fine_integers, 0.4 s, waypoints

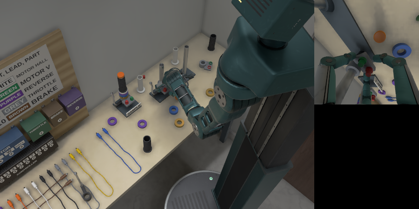R 136 -475 74, 15 -26 -95, 51 84 -15, 53, tips 0 -39 152, 23 13 149, -34 20 152. Base. Camera 418 460 1338, -14 -56 -82, -97 25 -1
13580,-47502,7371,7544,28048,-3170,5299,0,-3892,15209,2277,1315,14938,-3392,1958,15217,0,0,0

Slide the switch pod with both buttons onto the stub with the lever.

13592,-47491,5992,7536,28071,-3189,3808,0,-3049,15018,2266,1313,14942,-2427,1436,14952,-6,0,4
